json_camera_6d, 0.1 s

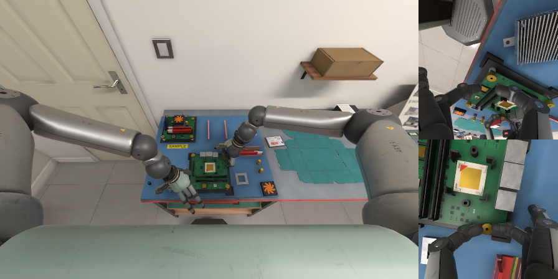R 78 104 732, -32 60 74, -26 -80 54, 12, tips 0 -17 129, 23 78 145, 0 12 130, -23 77 145. L -83 208 620, 33 53 78, -40 -67 62, 22, tips 0 21 129, 23 -102 129, 0 -19 130, -23 -103 129. Base. Head 0 54. Camera 691, 0 -58 -81
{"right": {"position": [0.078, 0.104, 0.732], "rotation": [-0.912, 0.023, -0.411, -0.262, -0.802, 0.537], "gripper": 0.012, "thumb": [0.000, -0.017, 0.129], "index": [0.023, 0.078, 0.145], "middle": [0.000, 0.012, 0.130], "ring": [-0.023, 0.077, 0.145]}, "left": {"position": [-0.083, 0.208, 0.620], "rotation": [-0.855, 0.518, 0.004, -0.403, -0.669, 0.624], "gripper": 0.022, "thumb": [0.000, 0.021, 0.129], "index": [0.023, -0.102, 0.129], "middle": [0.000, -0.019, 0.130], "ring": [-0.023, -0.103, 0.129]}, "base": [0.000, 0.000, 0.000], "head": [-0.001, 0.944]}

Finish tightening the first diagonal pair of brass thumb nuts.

{"right": {"position": [0.079, 0.104, 0.733], "rotation": [-0.930, -0.028, -0.366, -0.194, -0.808, 0.556], "gripper": 0.000, "thumb": [0.000, 0.001, 0.117], "index": [0.023, 0.078, 0.145], "middle": [0.000, -0.016, 0.109], "ring": [-0.023, 0.078, 0.145]}, "left": {"position": [-0.083, 0.208, 0.620], "rotation": [-0.855, 0.519, 0.004, -0.403, -0.669, 0.624], "gripper": 0.021, "thumb": [0.000, 0.021, 0.129], "index": [0.023, -0.102, 0.129], "middle": [0.000, -0.018, 0.130], "ring": [-0.023, -0.102, 0.129]}, "base": [0.000, 0.000, 0.000], "head": [-0.001, 0.944]}
